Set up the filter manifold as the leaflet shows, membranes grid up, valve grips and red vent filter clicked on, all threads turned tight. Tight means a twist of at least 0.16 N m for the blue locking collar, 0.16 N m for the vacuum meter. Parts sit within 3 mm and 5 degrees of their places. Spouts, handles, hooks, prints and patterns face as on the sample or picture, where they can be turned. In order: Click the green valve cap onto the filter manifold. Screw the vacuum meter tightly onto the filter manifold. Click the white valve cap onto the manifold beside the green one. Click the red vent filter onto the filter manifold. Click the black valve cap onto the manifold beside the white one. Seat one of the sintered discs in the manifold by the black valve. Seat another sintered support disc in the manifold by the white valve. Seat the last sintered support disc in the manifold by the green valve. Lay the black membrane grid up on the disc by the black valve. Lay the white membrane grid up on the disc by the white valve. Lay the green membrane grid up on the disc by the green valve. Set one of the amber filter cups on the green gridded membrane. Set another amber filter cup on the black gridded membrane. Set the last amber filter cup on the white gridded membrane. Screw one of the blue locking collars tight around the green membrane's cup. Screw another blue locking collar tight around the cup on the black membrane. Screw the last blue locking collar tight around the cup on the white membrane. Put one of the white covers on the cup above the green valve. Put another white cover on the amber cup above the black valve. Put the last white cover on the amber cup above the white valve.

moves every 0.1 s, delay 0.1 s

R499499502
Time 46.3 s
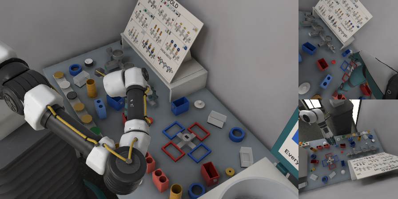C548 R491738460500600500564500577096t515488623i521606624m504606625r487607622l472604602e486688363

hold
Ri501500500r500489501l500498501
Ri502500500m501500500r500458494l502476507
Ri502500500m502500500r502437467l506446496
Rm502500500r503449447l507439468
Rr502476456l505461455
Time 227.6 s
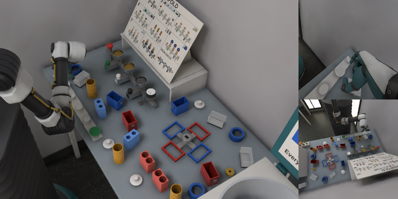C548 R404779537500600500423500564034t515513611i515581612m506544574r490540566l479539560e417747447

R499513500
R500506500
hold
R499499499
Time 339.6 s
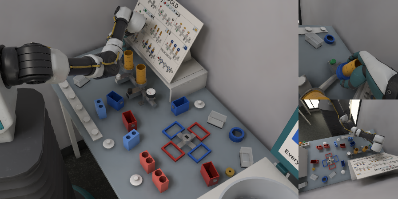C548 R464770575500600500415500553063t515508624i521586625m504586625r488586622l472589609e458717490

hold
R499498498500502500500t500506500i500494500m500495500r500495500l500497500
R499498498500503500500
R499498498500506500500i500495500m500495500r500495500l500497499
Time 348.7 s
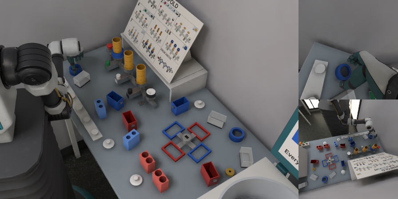C548 R411787566500600500482500598072t515503624i521591625m504590626r488591622l472593608e415747463

R499508500
hold
hold
R500498499
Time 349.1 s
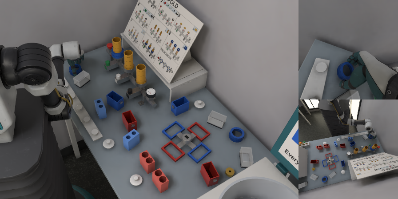C548 R411791566500600500482500598072t515503624i521591625m504590626r488591622l472593608e415747463

hold
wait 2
Rt500505500i500495500m500495500r500495500l500495501
hold
Rt500505500i500495500m500495500l500494501
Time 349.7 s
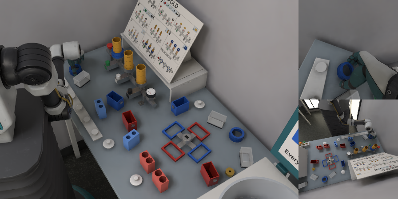C548 R411791566500600500482500598070t515504624i521590625m504590626r488590622l472591609e415747463

Rt500504500i500495500m500495500r500495500l500495500
Rt500504500i500495500m500495500r500495500l500495500
Rt500504500i500495500m500495500r500495500l500496500
Rt500504500i500495500m500494500r500495500l500495500
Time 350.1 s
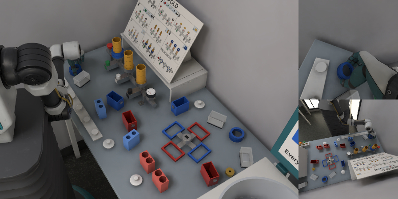C548 R411791566500600500482500598058t515510624i521583625m504583626r488583622l472583609e415747463

Rt500499500i499500500m500494500r500495500l500495500
Rt500503500i500499500m500499499r500495500
Rt500510500i500497500m500499499
Rt500517499i500493500m500498499
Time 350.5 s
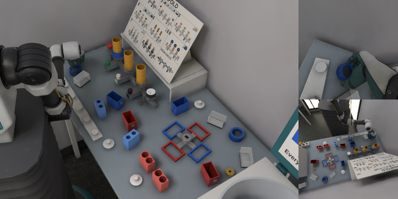C548 R411791566500600500482500598056t515509624i521581625m504579626r488577622l472578609e415747463

Ri500493499
R499497499t501515498i499490499m500494499r500499500l500499500
R499494499t501514498
R499487500
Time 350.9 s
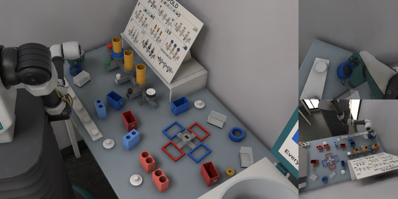C548 R411791565500600500482500598053t515513625i521581625m504581626r488575622l472577609e415747463

R499479500
R499467499
R499455499
R500447499
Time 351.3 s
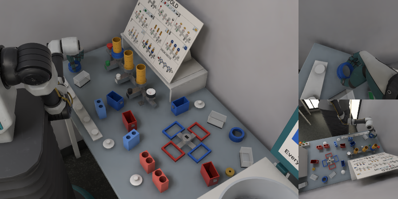C548 R411783566500600500482500598053t515513624i521581625m503580626r488575622l472576609e415747464

R501445500500498500500
R502451500500494500500
R502460500500487500500
R504468500500482500500
